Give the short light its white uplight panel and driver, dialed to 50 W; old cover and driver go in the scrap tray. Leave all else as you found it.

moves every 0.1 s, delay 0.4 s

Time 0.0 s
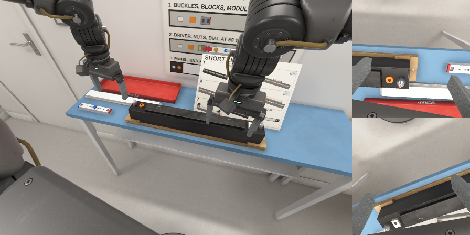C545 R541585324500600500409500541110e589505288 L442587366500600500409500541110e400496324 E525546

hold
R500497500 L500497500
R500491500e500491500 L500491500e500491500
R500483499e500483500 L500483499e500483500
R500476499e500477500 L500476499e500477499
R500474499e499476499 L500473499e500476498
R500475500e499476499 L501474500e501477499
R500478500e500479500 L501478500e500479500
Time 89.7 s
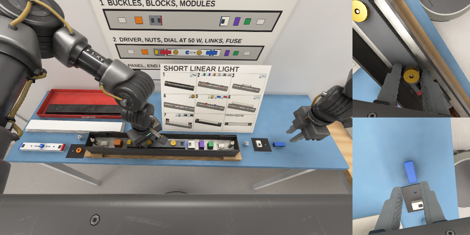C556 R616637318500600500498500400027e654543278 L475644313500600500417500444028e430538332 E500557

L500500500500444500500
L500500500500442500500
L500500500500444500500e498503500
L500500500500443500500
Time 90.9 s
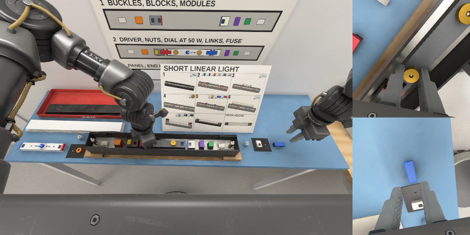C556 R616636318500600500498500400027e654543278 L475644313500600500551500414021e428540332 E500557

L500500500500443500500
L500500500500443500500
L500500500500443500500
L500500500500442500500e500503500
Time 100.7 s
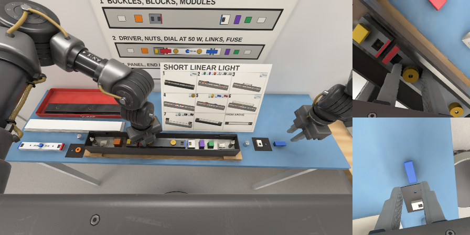C557 R616635318500600500498500400027e654542278 L475642313500600500592500539028e426543332 E500557

L500500500500554500500
L499500500500554500500
L500500500499553500500e501496500
L500500500499553500500
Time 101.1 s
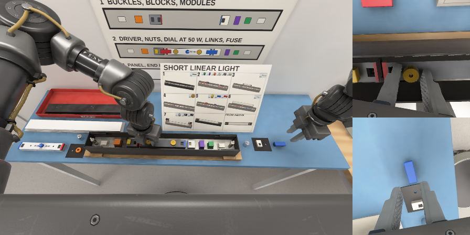C556 R616636318500600500498500400027e654542279 L475643313500600500593500464028e427542332 E500557

L500500500500553500500
L500500500500553499500
L500500500500553500500e503495500
L499500500500554500500
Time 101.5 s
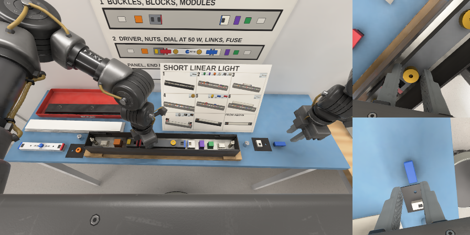C556 R616636318500600500498500400027e654542279 L475643313500600500540500409028e428540332 E500557

L500499500500553500500
L500500499500549500483e503495500
L500500499500529500500
L500500500500504500500
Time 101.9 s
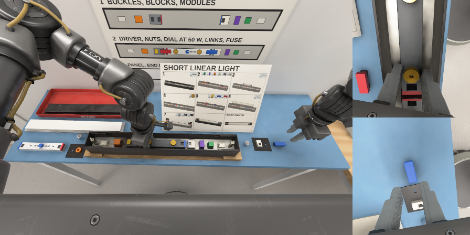C556 R616636318500600500498500400027e654542278 L475643313500600500465500406028e428539332 E500557

L499500500500477500500
L499500501500457500500
L499500500500448500500
L499500500500447500500e498502500
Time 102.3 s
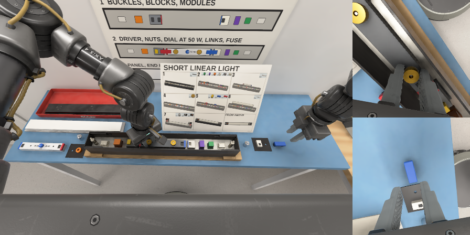C556 R616636318500600500498500400027e654542279 L475643313500600500422500438021e430537332 E500557

L499500500500447500500
L499500500500447500500
L499500500500446500500
L499500500500447500500e498502500
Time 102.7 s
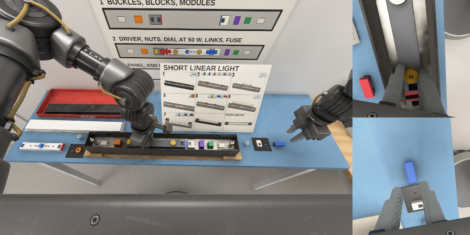C556 R616636318500600500498500400027e654542278 L475643313500600500471500404020e428539332 E500557

L499500500500446500500
L499500499500447500500
L499500499500447500500
L500500499500447500500e500502500
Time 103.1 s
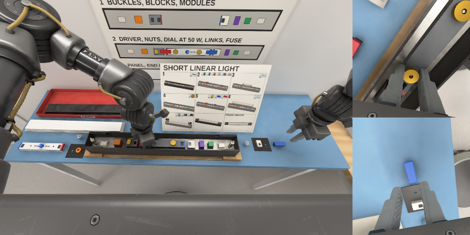C557 R616636318500600500498500400027e654542278 L475643313500600500546500411020e427540332 E500557

L500500499500447500500
L500500499500447500500
L500500499500447500500
L500500499500447500500e498502500
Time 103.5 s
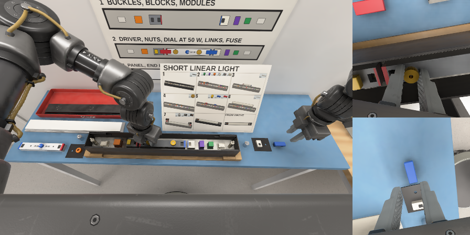C557 R616636318500600500498500400027e654542278 L475643313500600500595500469020e426542331 E500557

L500500499500447500500
L501500499500447500500
L501500499500446500500
Re500499500 L501500499500446500500e499502500
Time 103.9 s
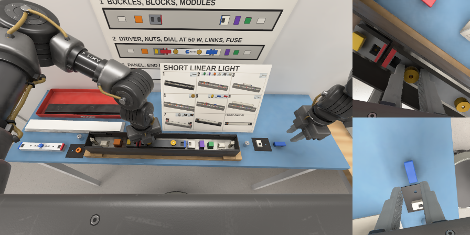C557 R616636318500600500498500400027e654542278 L475643313500600500590500544020e425543331 E500557

L501500499500447500500
L501500500500447500500
L501500500500447500500
L501500500500447499500e498503500
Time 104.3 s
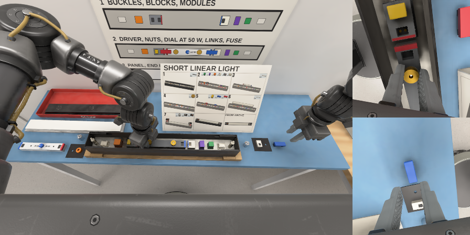C557 R616636318500600500498500400027e654542278 L475643313500600500533500594020e425545331 E500557

L501500500500446499500
L501500500500450500500
L501500500500468500500
L501500501500488500500
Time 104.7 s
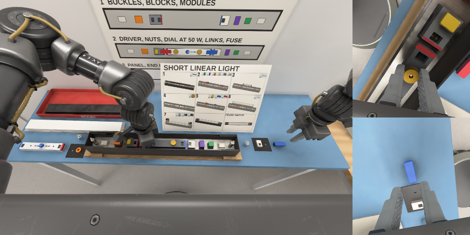C556 R616636318500600500498500400027e654542279 L475643313500600500449500586020e424546332 E500557

hold
hold
L501500501500503499514
L501499501500509499508
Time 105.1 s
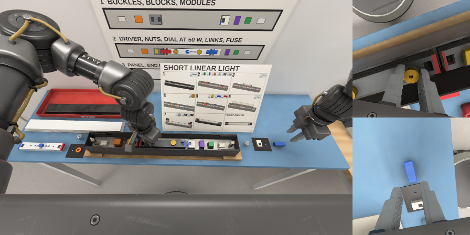C556 R616636318500600500498500400027e654542279 L475643313500600500416500554020e424547331 E500557

L501499501501526500500e503495501
L500500500501543500500
L499500499500552500500
L499500499500554500500e502496500
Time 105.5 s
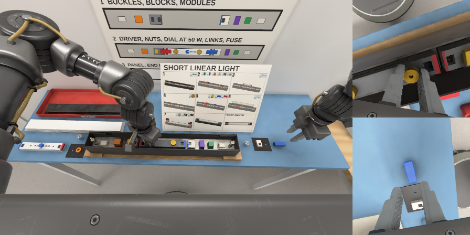C556 R616636318500600500498500400027e654542279 L475643313500600500417500555027e424548331 E500557

L499500500500554500500
L500500500500554500500
L500499500500553500500
L500500500500553500500e504496500
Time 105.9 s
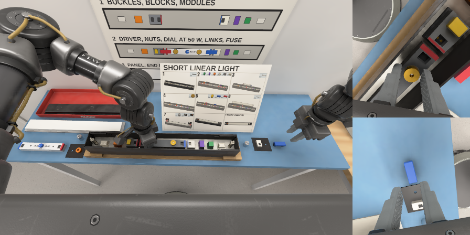C556 R616636318500600500498500400027e654541279 L475642313500600500464500593028e424546331 E500557

L499500500500553500500
L500500500500553500500
L500500500500554500500e504496500
L500500500500554500500
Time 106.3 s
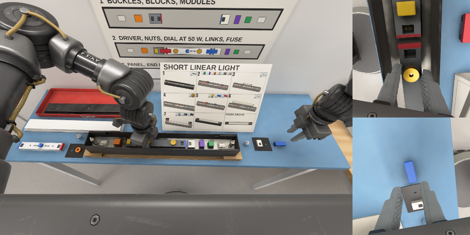C557 R616635318500600500498500400027e654541278 L475642313500600500540500592028e425544331 E500557

L500500500500553500500
L500500500500553500500e503497500
L500499500500553500500
L500499500500553499500
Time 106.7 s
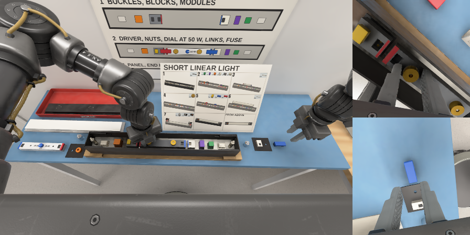C557 R616636318500600500498500400027e654542278 L475642313500600500593500537028e426543332 E500557

L499500499500553500500e502495500
L499500500500554500500
L500500500500554500500
L500500500500553500500
